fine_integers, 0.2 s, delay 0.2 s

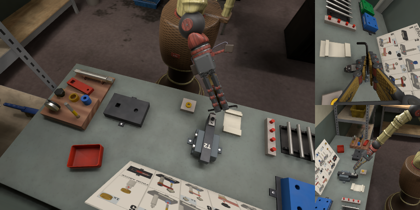R 604 329 158, 46 66 -59, 79 0 61, 5. Base. Camera 952 273 630, -45 -25 -86, -46 89 -1
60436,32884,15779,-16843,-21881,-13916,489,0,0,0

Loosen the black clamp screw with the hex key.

63735,28766,14538,-12520,-27778,-16605,0,1,-2,1
